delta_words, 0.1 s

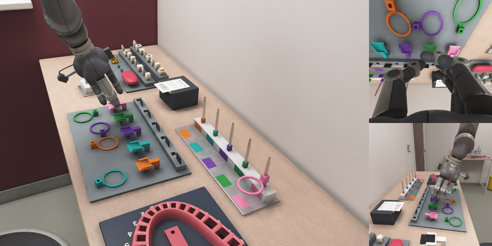R -208 482 852, 32 92 21, -44 -5 90, 24, tips 0 -25 175, 30 -12 158, 0 23 178, -30 24 178. Base. Camera 1463, 2 56 83, 100 -4 0

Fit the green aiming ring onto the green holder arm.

R left 43 down 9 away 32 tipaway 0 close 1t500500500i500500500m500500500r500500500 B500500500
